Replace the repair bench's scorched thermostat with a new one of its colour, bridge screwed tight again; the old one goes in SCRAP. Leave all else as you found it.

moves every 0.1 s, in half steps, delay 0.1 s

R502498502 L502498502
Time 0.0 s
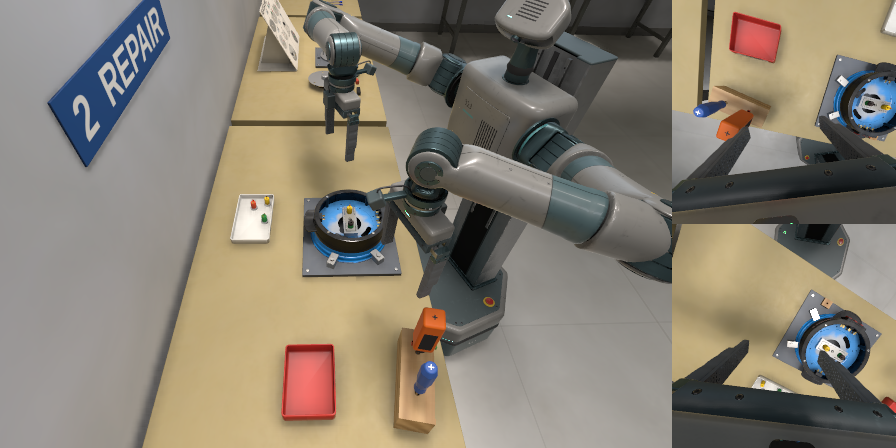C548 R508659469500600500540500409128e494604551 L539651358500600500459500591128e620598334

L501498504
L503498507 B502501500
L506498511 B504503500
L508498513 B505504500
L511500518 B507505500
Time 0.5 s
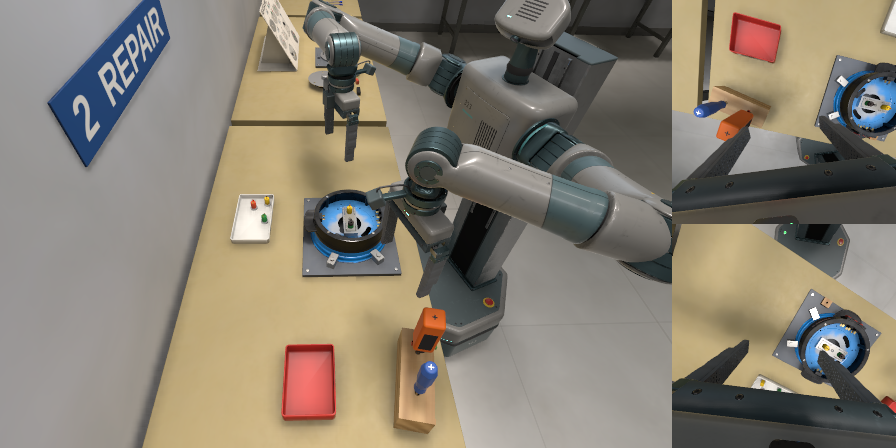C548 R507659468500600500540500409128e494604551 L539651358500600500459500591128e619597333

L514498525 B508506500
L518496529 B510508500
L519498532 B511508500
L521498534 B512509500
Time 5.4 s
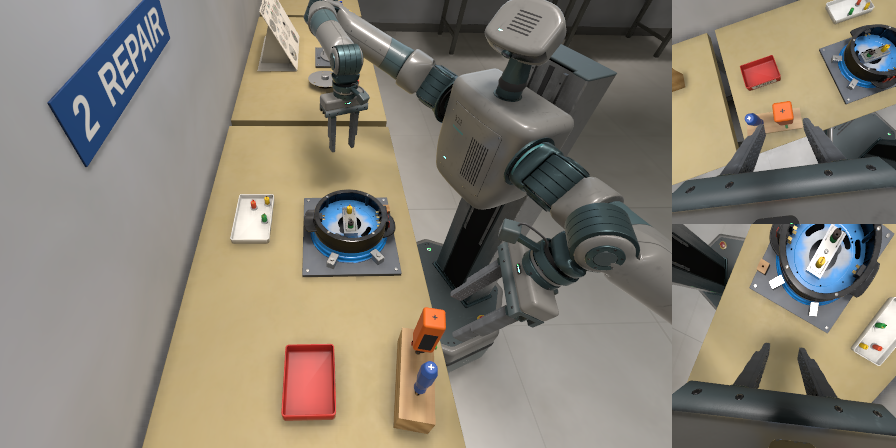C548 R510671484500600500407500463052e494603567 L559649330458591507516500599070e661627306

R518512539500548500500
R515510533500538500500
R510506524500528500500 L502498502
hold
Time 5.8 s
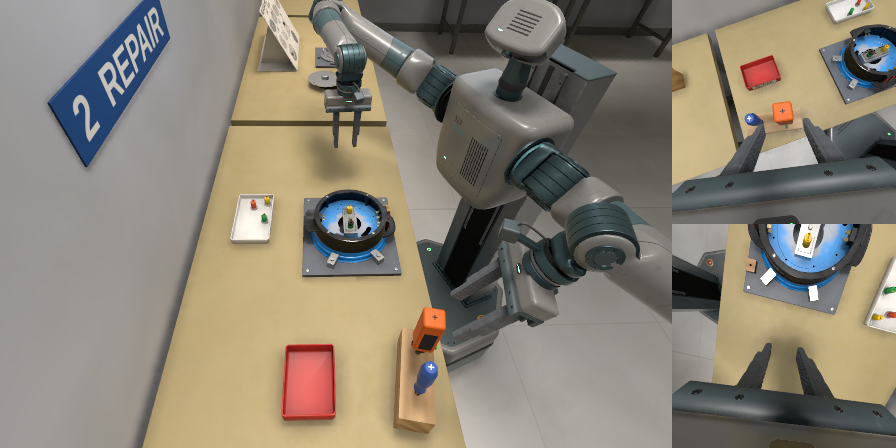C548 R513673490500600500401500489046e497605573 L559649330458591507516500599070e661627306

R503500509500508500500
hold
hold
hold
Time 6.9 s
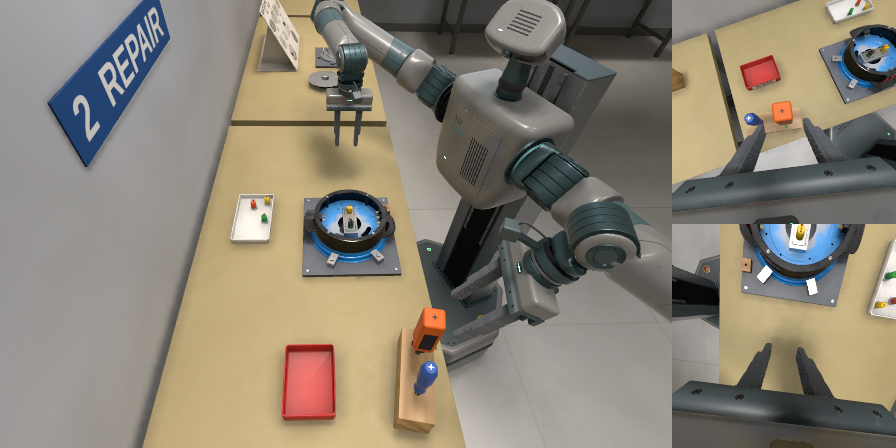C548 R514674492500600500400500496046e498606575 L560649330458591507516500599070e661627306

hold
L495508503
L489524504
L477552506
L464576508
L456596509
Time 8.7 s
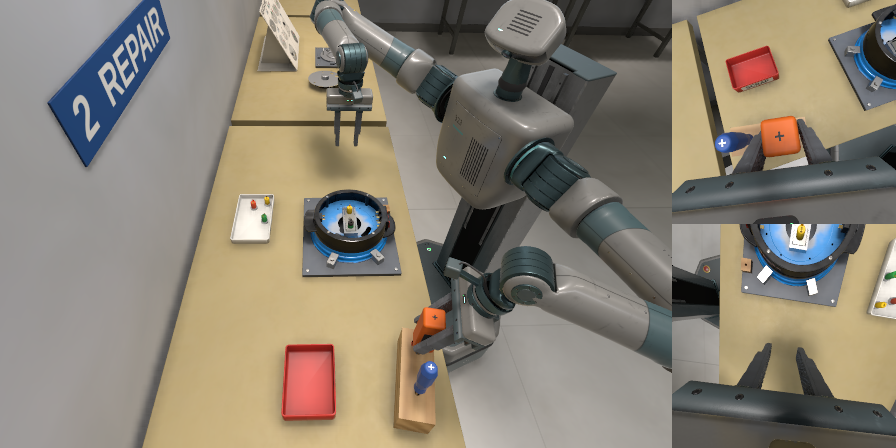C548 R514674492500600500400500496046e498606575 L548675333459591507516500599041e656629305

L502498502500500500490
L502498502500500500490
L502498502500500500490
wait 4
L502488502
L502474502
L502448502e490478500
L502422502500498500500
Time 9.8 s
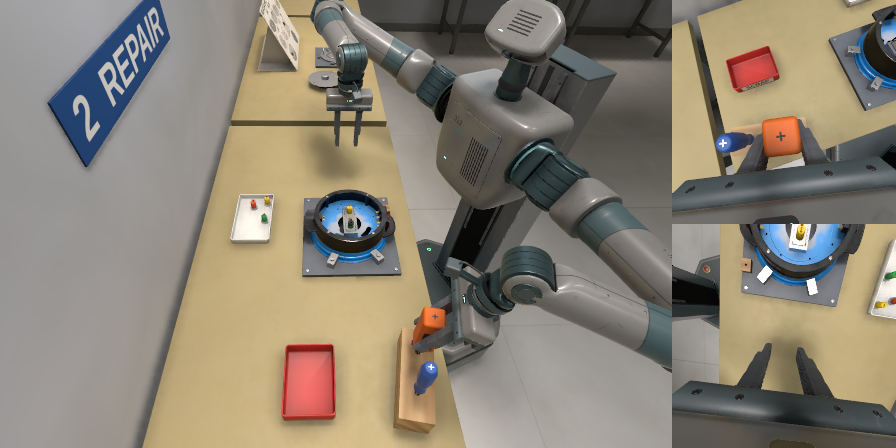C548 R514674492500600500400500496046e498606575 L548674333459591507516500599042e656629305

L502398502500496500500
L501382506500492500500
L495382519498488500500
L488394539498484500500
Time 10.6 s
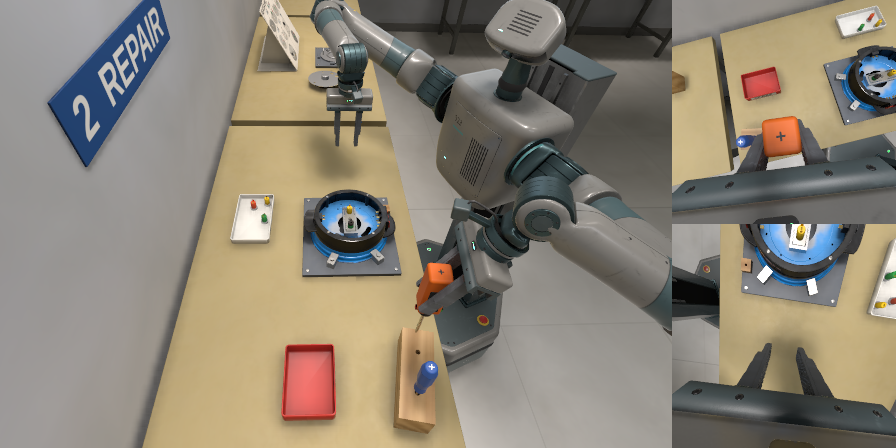C548 R514674492500600500400500496046e498606575 L544648340458591502505500600042e645615305

L453496638502478500500e382410525
L453498640502478500500e373408534
L453500640502478500500e365406547
L455500641502478500500e358406560
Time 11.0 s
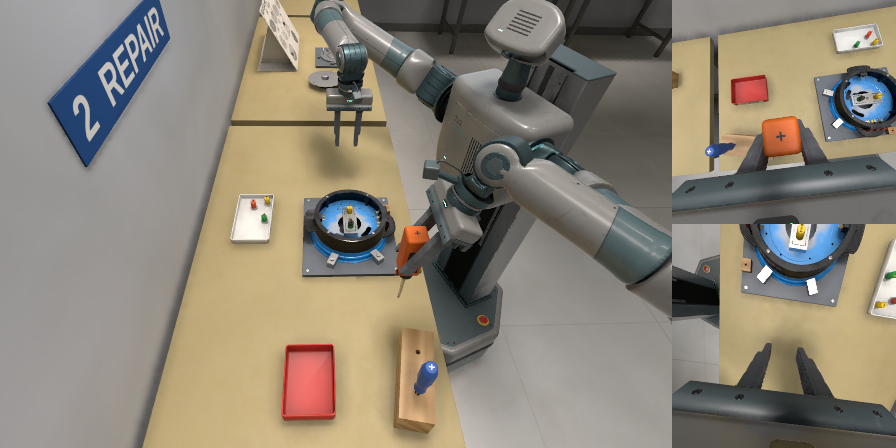C548 R514674492500600500400500496046e498606575 L537647361458591497493501600042e628601308

L455500641500478500500e355408571
L453498640500478502500e354410588
L453498640500478502500e356414600
L453500640502480502500e362420611
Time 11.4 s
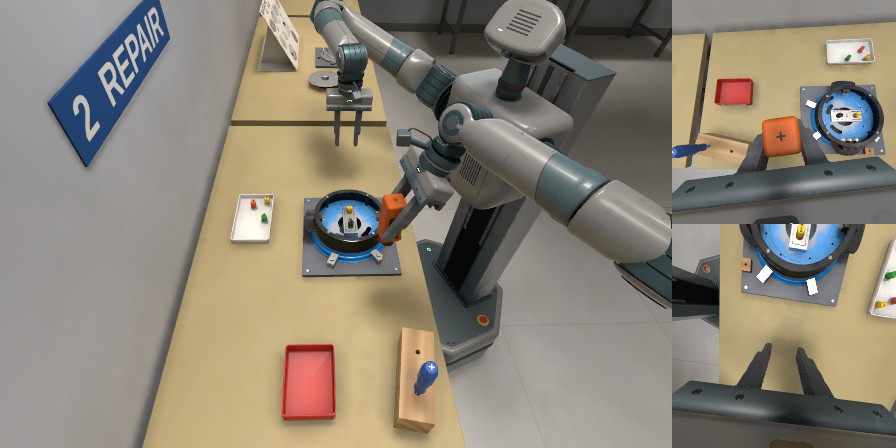C548 R514674492500600500400500496046e498606575 L529647382459591491481501598042e606586318

L455500641502480500500e367428622
L455502639502480500500e373436629
L456508635502480500500e381450631
R502498500 L457516627502482500500e392464628
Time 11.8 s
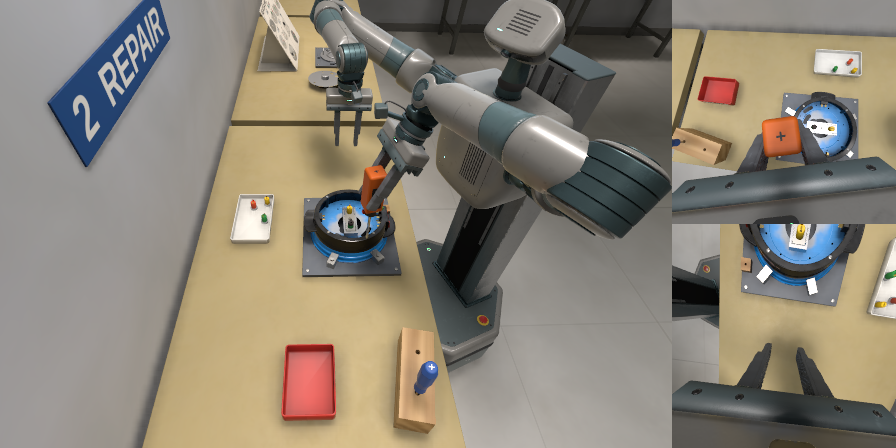C548 R514674492500600500400500496046e498605575 L522648403460591487470501595042e584574337

L463526614e404482614
L470532596500492502500e419494596
L478532571e440502571
L486524546e458506548
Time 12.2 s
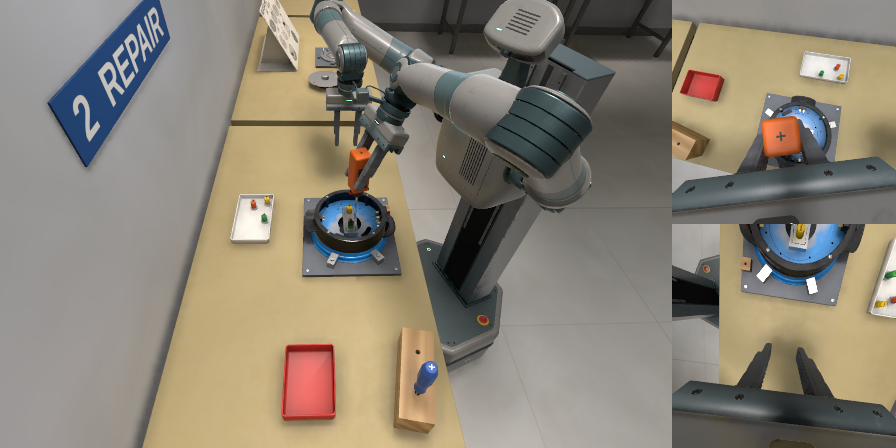C548 R513674492500600500400500496046e498605575 L515651422462591484462501593042e569569356

L494514525502500500500e476506524
hold
hold
hold
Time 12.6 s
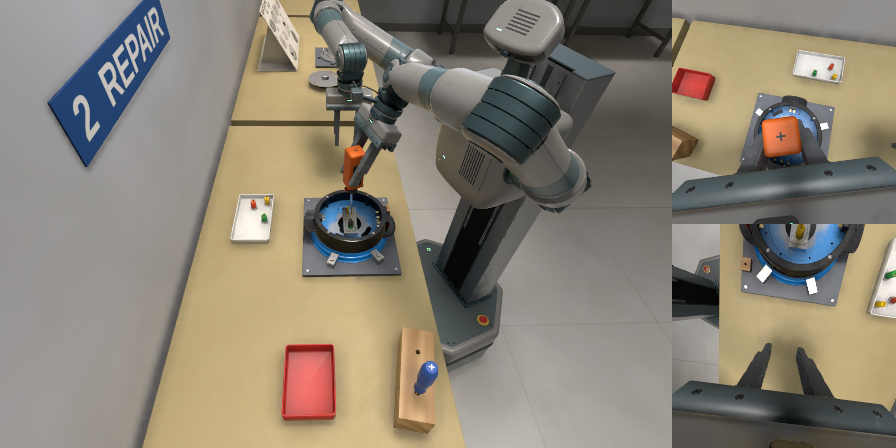C548 R513674492500600500400500496046e498605575 L513655428462591484461500592042e564569362

hold
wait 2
L505498497
hold
hold
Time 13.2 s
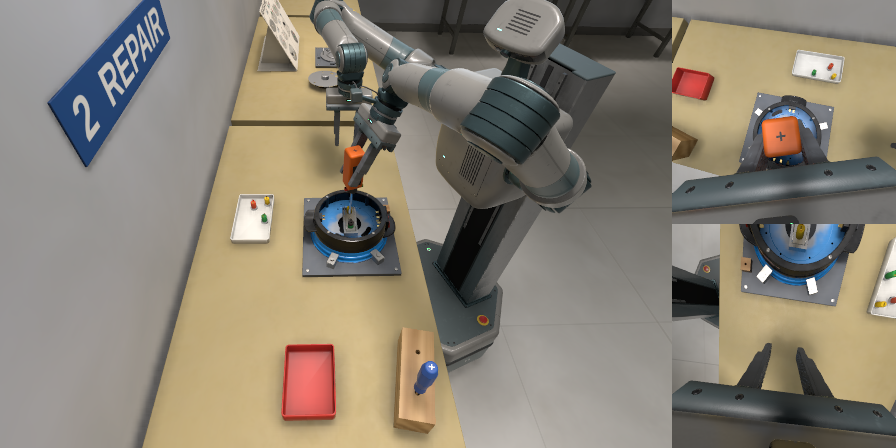C548 R514674492500600500400500496046e498605575 L513655428462591484462500592042e564569362

L504496499
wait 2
L504504499
L504510499
L506520499
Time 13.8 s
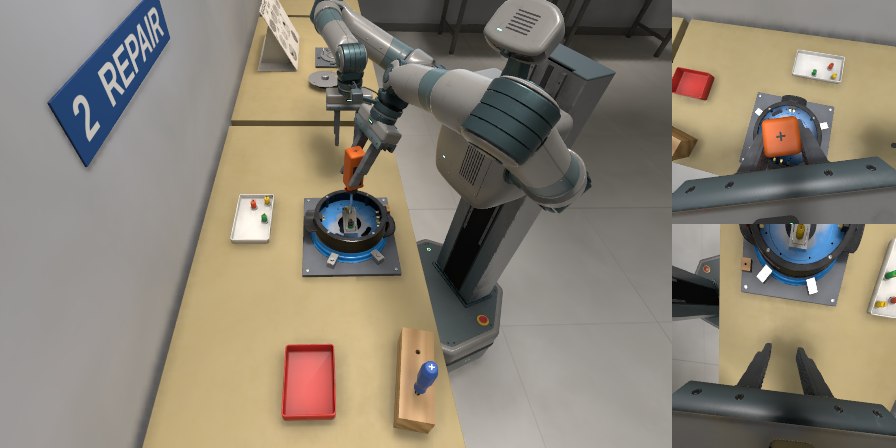C548 R514674492500600500400500496046e498605575 L513656428461591484461500592042e564570361

L506524499
L506524499
L504518499
hold
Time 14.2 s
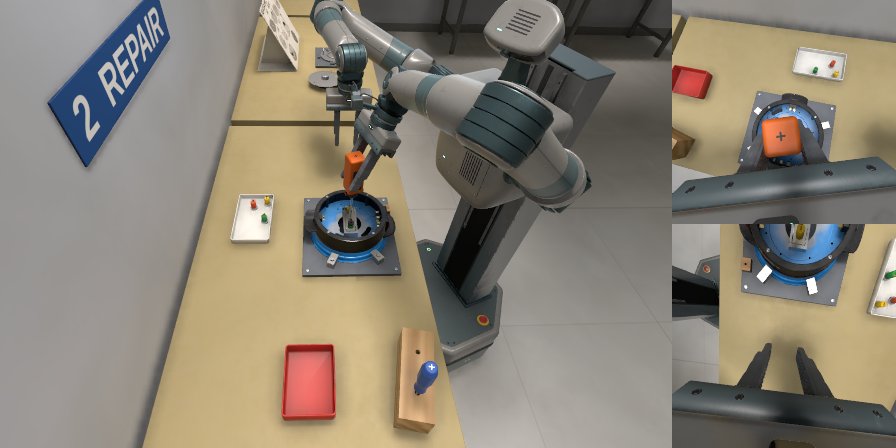C548 R514674492500600500400500496046e498605575 L513659428461591484462500592042e562571361

hold
hold
hold
hold
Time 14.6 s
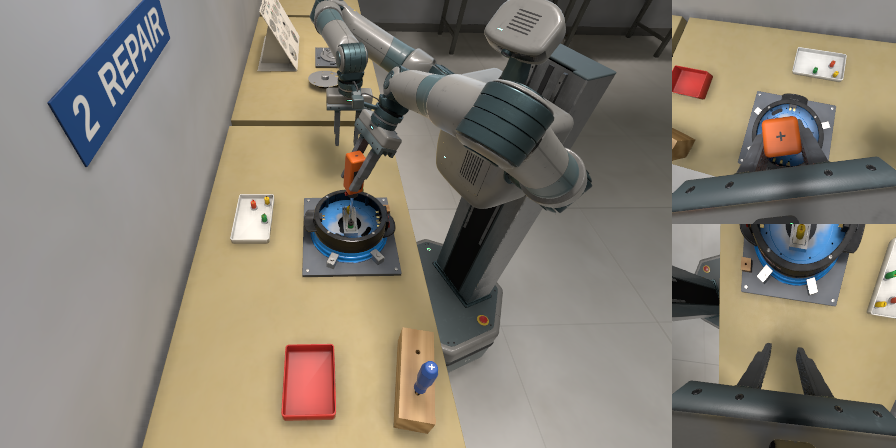C548 R514674492500600500400500496046e498606575 L514659428461591484462500592042e562571362

hold
hold
hold
hold
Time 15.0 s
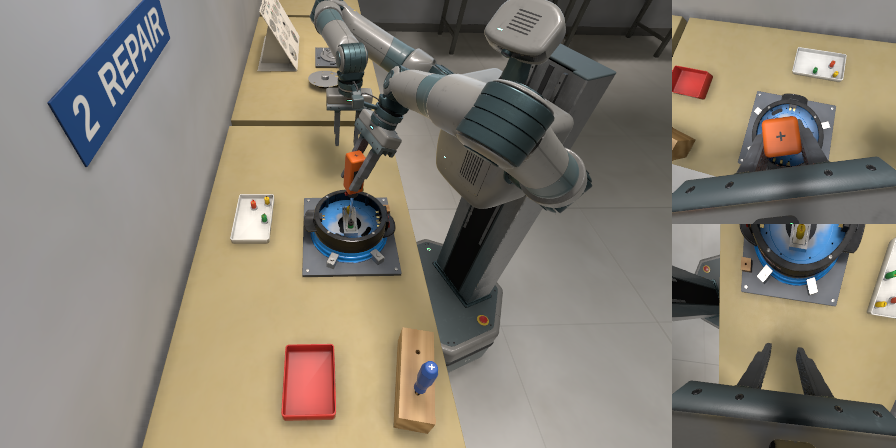C548 R514674492500600500400500496046e498606575 L514659428461591484462500592042e562571362

hold
hold
hold
L502512498
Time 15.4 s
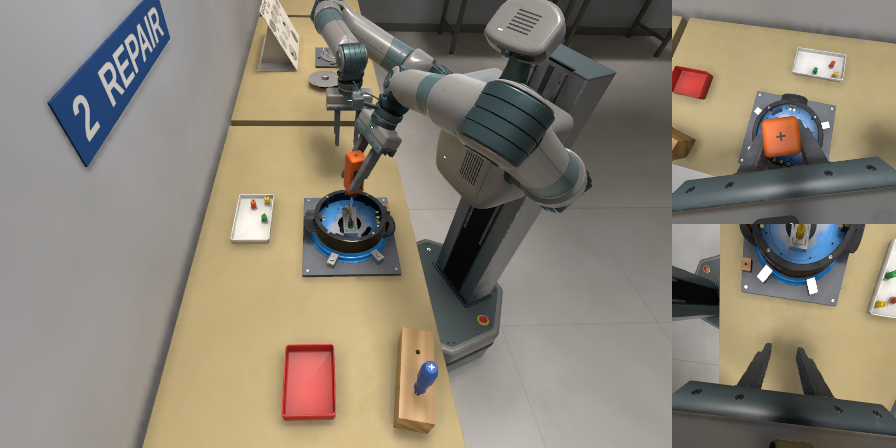C548 R514674492500600500400500496046e498606575 L514658428461591483462500592042e562571362

hold
hold
hold
hold
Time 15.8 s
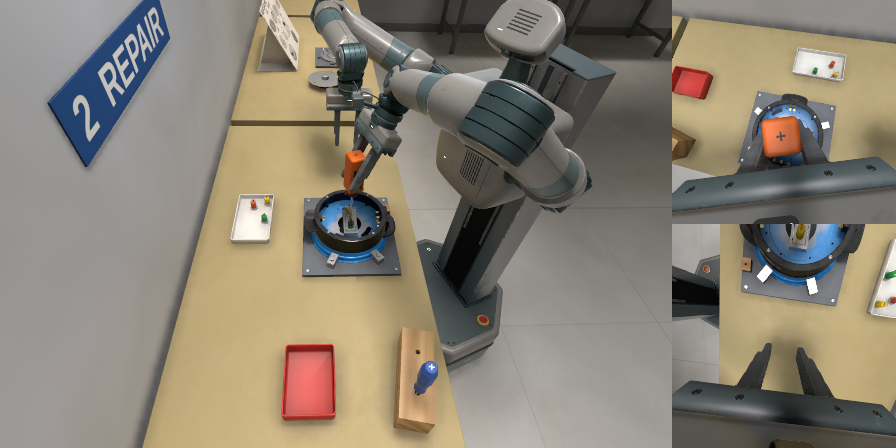C548 R514674492500600500400500496046e498606575 L514658428461591483462500592042e562571362

hold
hold
hold
hold
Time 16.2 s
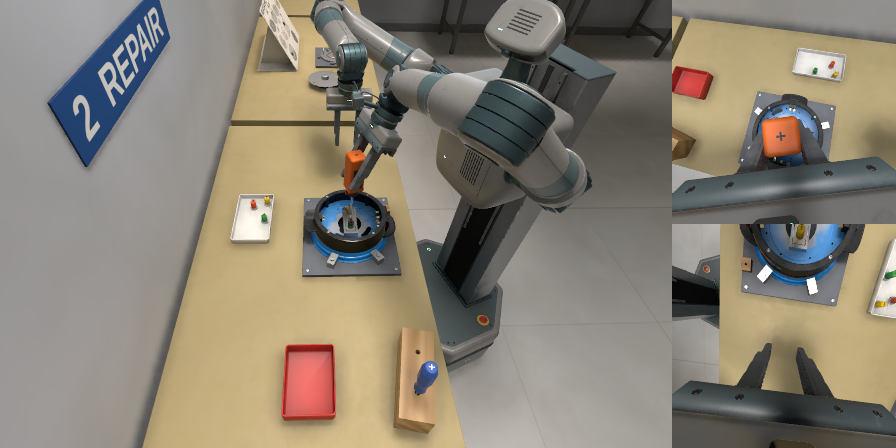C548 R514674492500600500400500496046e498606575 L514658428461591483462500592042e562571362

hold
hold
hold
hold
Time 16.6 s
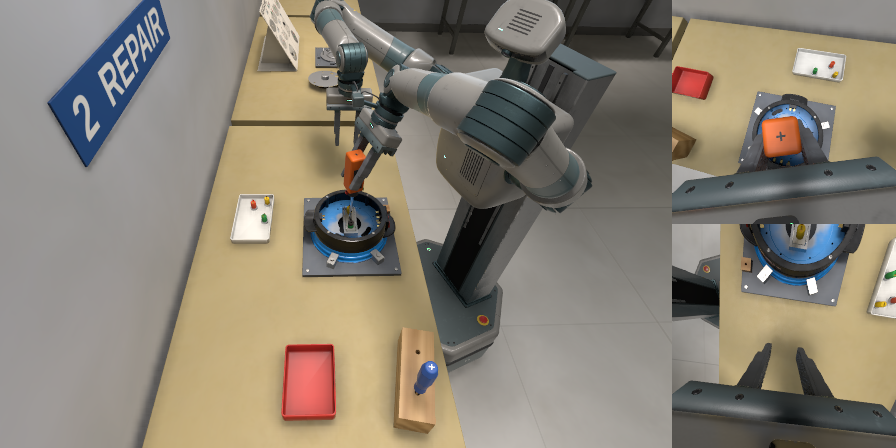C548 R514674492500600500400500496046e498606575 L514658428461591483462500592042e562571362

hold
hold
hold
hold
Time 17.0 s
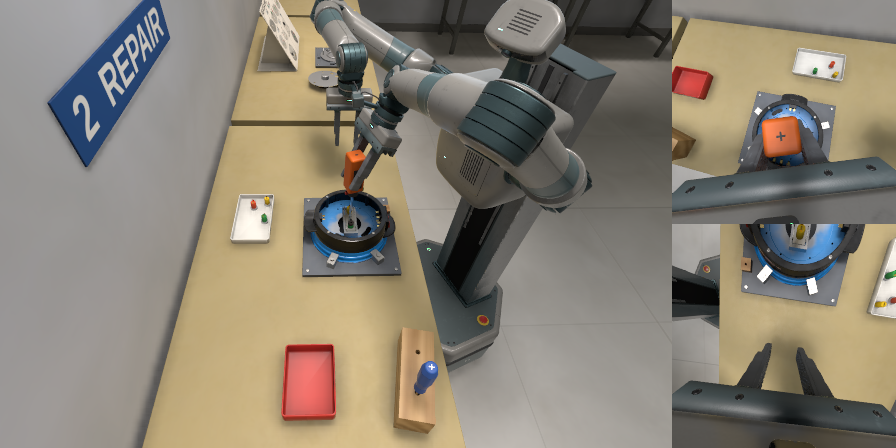C548 R514674492500600500400500496046e498606575 L514658428461591483462500592042e562571362

L502512498
L502506498
L502494498
L503472496
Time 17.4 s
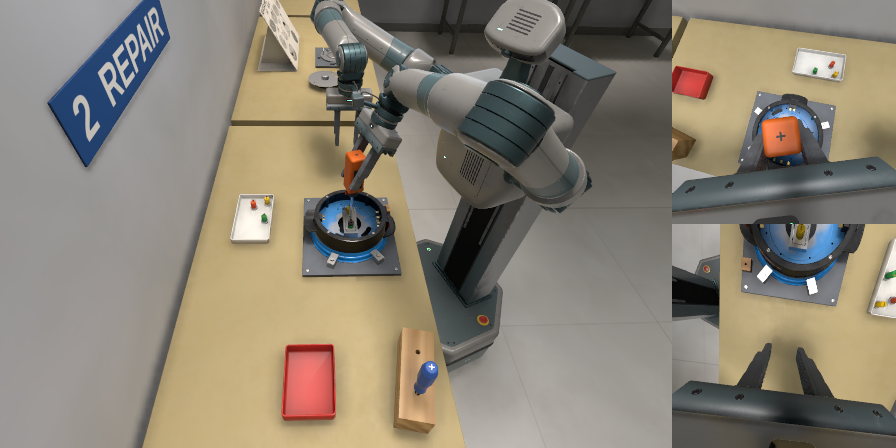C548 R514674492500600500400500496046e498606575 L514658428461591484462500592042e562571362

L505450493
L512434476500504500500e541480472
L522436455500508500500e555486450
L531452424500512502500e570502416
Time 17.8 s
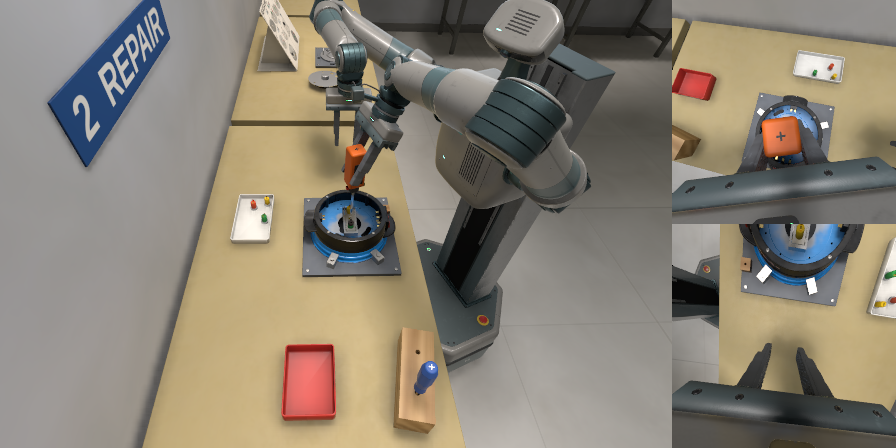C548 R513674492500600500400500496046e498605575 L514652426462591484462500593042e565569360

R503498496 L539472397500516500500e583524390
R502500486 L547490376500520500500e594542371
R505502472 L550498366500522500500e607558364
R505504446 L553500361498522500500e617568365
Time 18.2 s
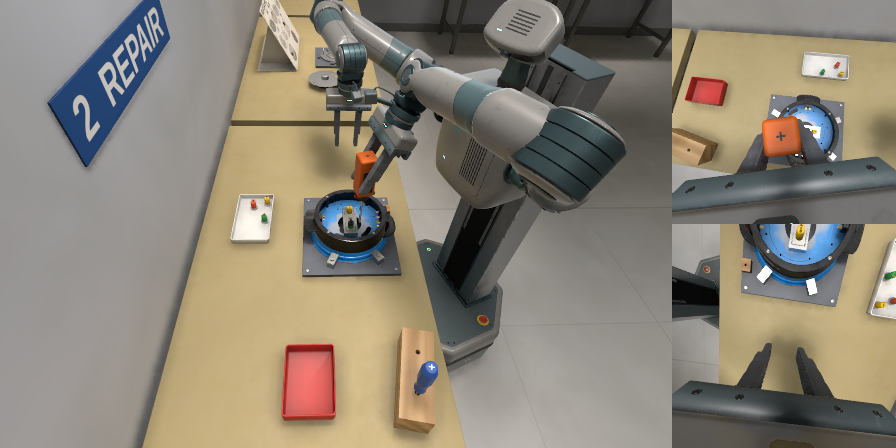C548 R514674491500600500400500496046e498605575 L519647411460591488471500596042e577571345

R507506420 L555502361498522500500e626576373
R508508392e452464375 L555502361498522500500e633584382
R509510370e449464352 L555504361498522500500e639590393
R509510358e453468338 L553504359500522500500e643596406
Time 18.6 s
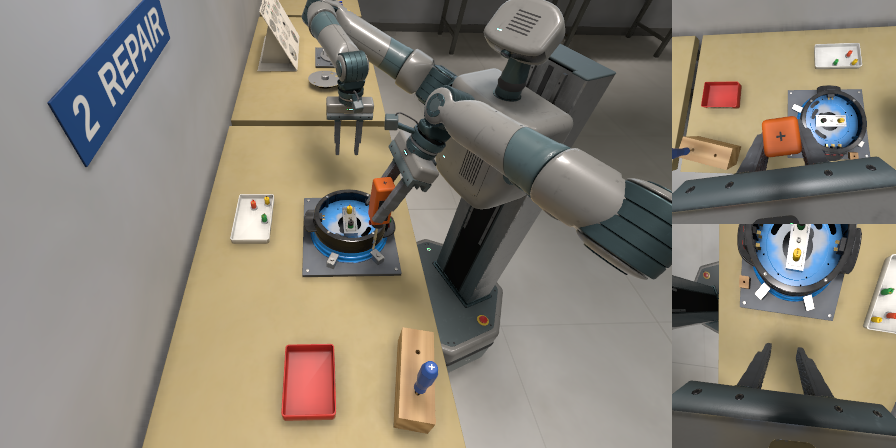C548 R514675479500600500400500496046e493602563 L527648390459591493483500599042e596582324

R510510352e460476333 L555504359500522498500e645598420
R510512350e468484335 L555502361500524500500e646600435
R510512352e478492338 L555502363498524500500e638598450
R508512364e487498354 L555500363498524500500e632594463
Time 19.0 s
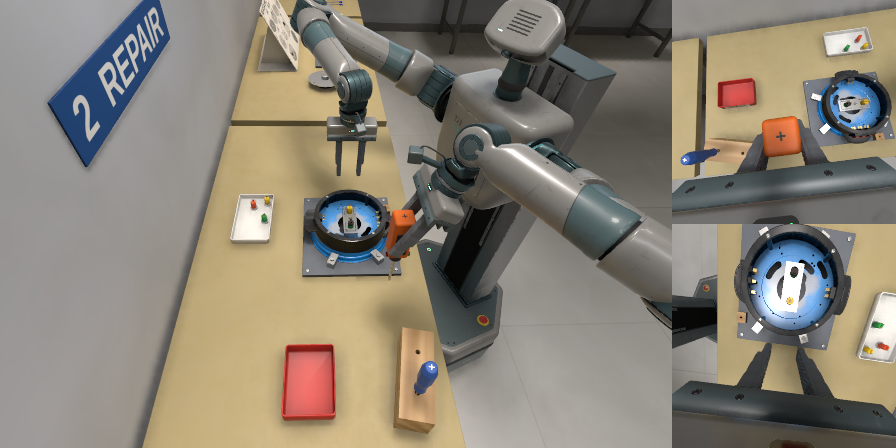C548 R515677456500600501400500496046e486597538 L535649367459591498495500600042e619597310

R508510380e494502375 L553502365498522500500e622590473
R505506408e497504406 L552504367498522500500e610584484
R504504436e500504435 L549506374498520500500e597574490
R502502464 L544514394498518500500
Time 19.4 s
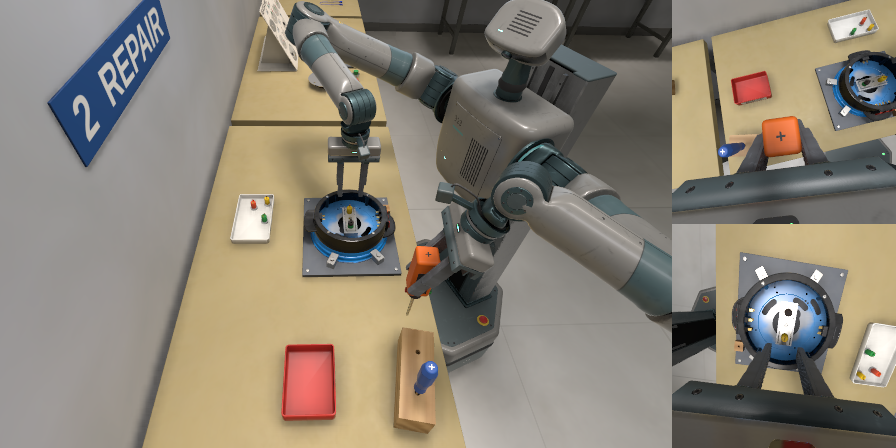C548 R516678438500600501400500496046e485596516 L543650346459591503508500600042e640612305

L534522418498514500500
L523526449
L513524472
L506514489498502500500
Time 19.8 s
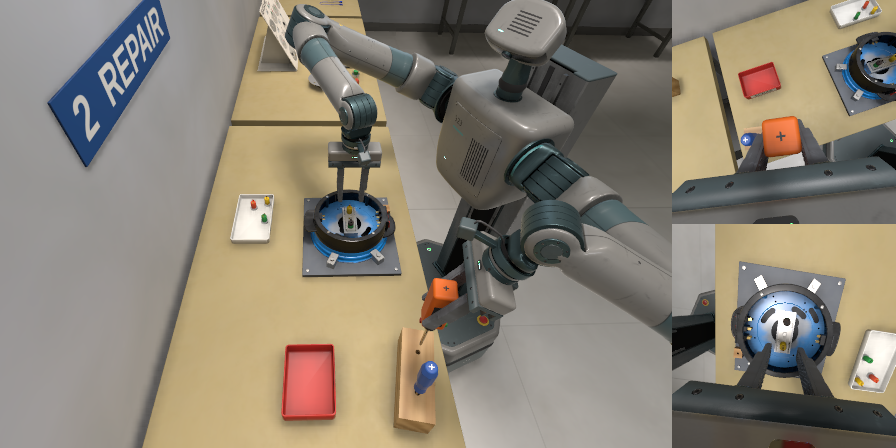C548 R516678434500600500400500496046e485596512 L548654333459591506515500599042e651621305

hold
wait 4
L501496504
L499496506
L499496508
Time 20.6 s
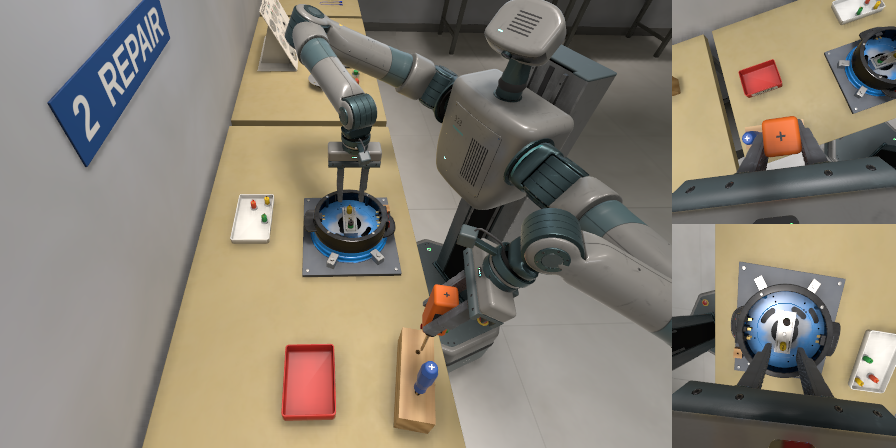C548 R516679434500600500400500496046e485596512 L548655332459591506516501599042e652622305

hold
hold
hold
hold
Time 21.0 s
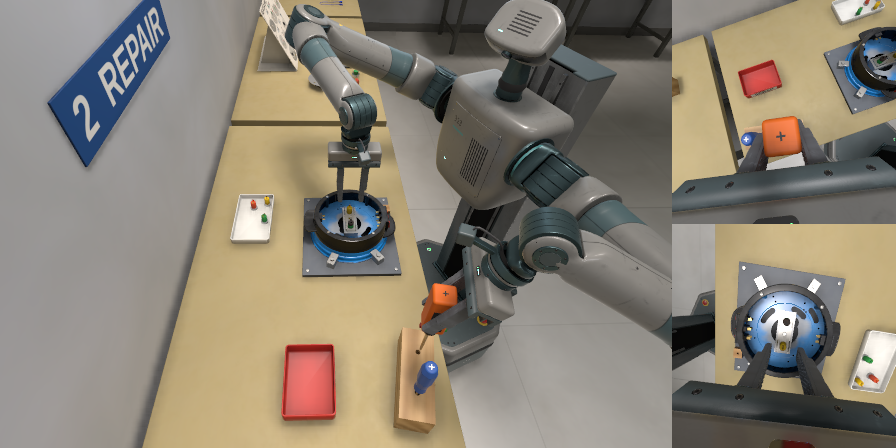C548 R516679434500600500400500496046e485596512 L548655333459591506516501599042e651622305

R502510502500500500503 L502500502
R502526502500500500509 L502506502
R504548503 L501520504
R502562502 L501534504
R502566502 L501550504
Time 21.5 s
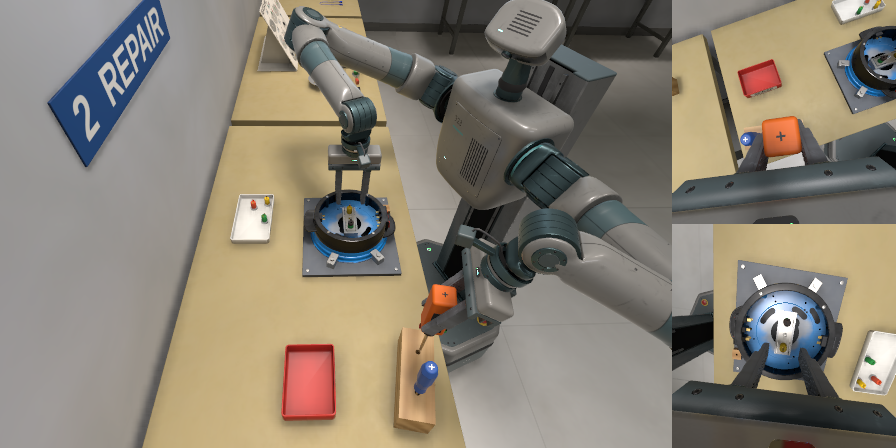C548 R516682434500600500400500496055e484598511 L548657333459591506516501599042e652623305

R502560502 L501564504
R502542502 L501574504
R504526503498500500460 L502576502
R502512502498500500460 L502558502
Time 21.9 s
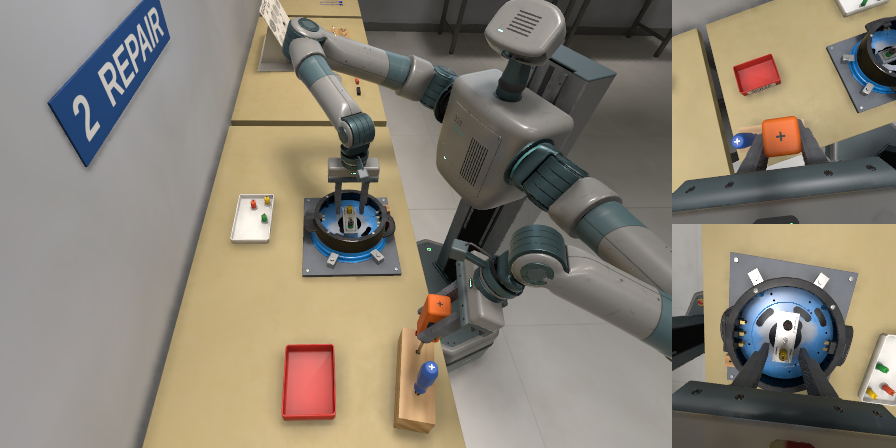C548 R516691434500600500400500496055e482604509 L548666333459591506516501599042e653626304

R501504504500500500463 L502538502
hold
L502508502500500500500
hold
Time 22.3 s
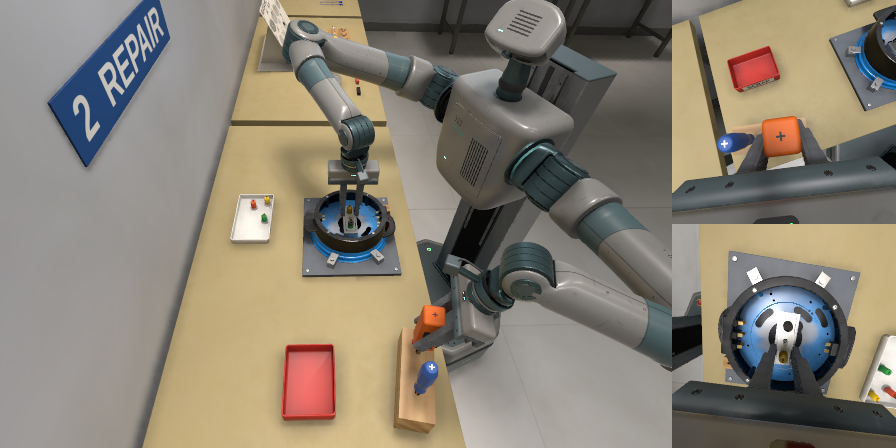C548 R516692434500600500400500496028e482605509 L548674333459591506516501599042e655629304

hold
hold
hold
R501496504 L502496502500500500528
R501490504
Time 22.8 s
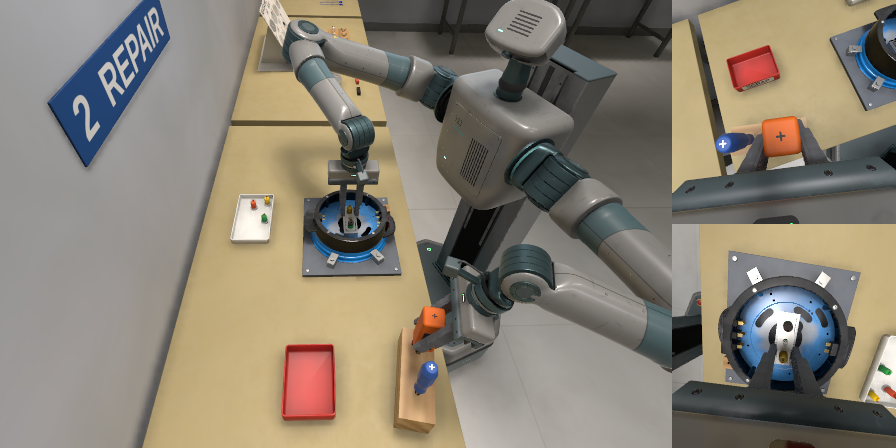C548 R516692434500600500400500496028e482605509 L548675333459591506516500599042e655629304

R502486502
R502486502
R502488502
hold
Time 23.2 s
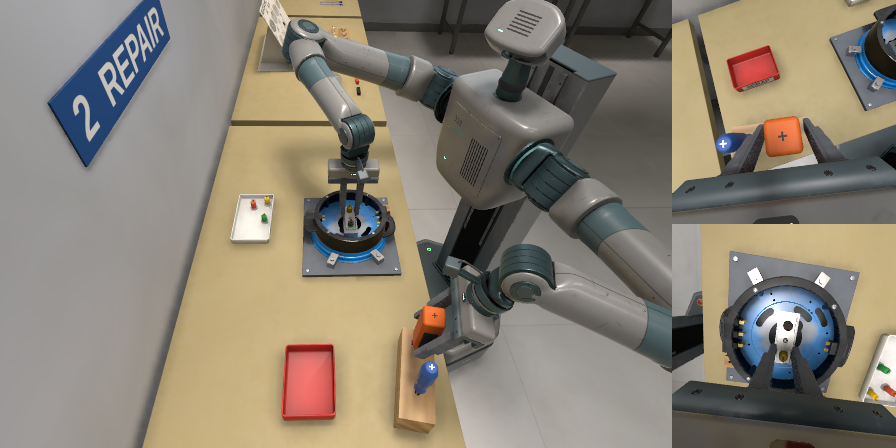C548 R516691434500600500400500496028e482604509 L548675333459591506516500599070e655629304

R500494502
hold
L501498504
hold
hold
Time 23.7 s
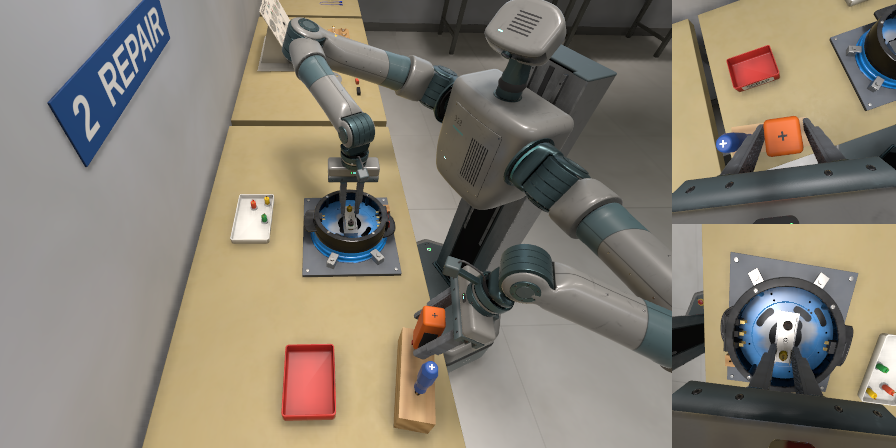C548 R516690434500600500400500496028e482604509 L548675333459591506516500599070e655629304

R502492502 L506486501
R502484502e504486503 L512472500
R502466502498500500500 L525446498
R501450506 L537422498
R499440520 L549396498500500498500
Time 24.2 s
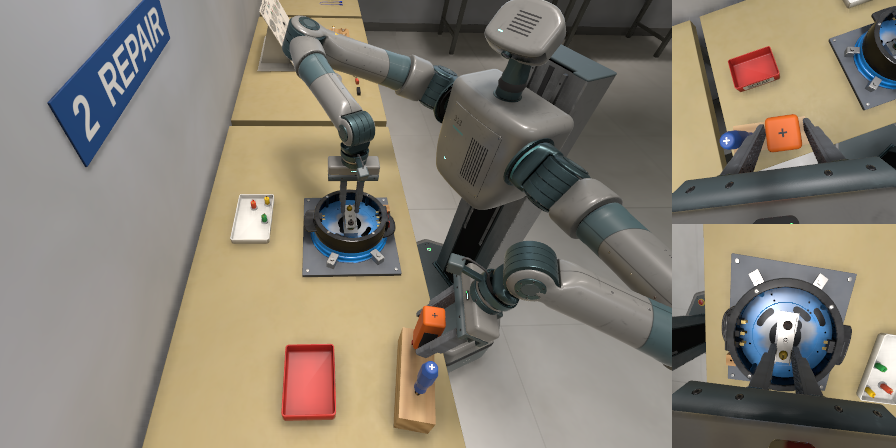C548 R516689434500600500400500496028e483602510 L549672332459591506516500599070e656629305

R494438538 L561380502499500496500
R487450567 L571378512499502494500e511474506
R481466592 L581386527498502489494e505468505
R475482615 L577410547498502488500e499466504
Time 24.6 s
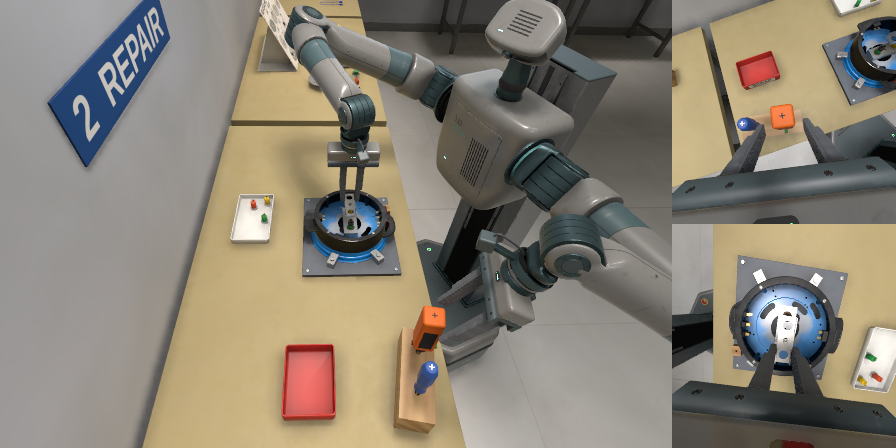C548 R516681437500600499400500496028e484598517 L556658332460591506515500599070e659627306

R473492629 L564436567498500486496
R471500639e516522649 L534472587498500486500
R471502641e526524652 L500502599498500486496
R471502641 L468528610499500484500
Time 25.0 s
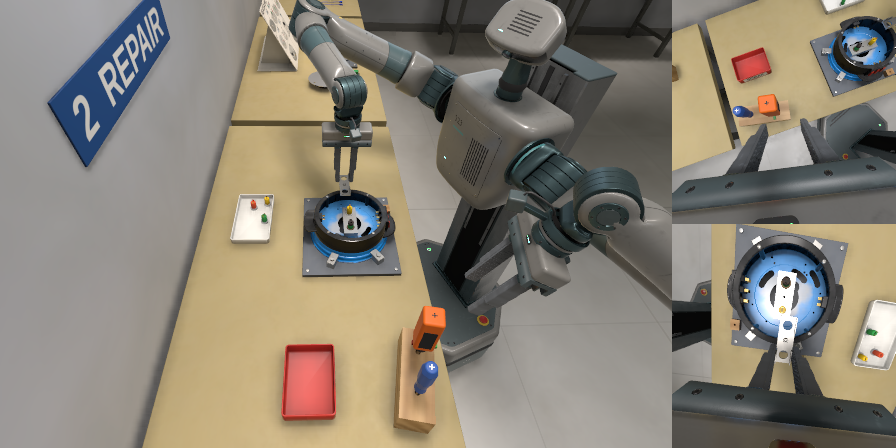C548 R511678457500600499400500496028e485599538 L567644340466594505516500599060e658621306

R471502641 L444544617499500484496
R472504631 L430552620498500486500
R476504620 L423556621498500486497e346420513
R483502594 L423556621498502488500e338422524
